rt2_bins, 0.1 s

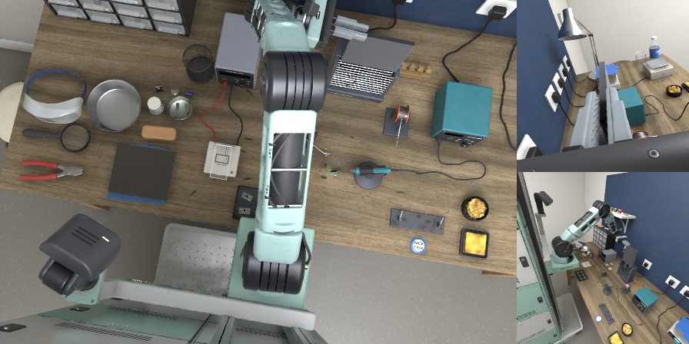R 749 -233 1212, -4 -99 -11, -100 4 0, 9. Camera 213 -73 2300, 17 1 -99, 16 -99 2

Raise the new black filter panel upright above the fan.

0 128 129 125 130 130 130 255
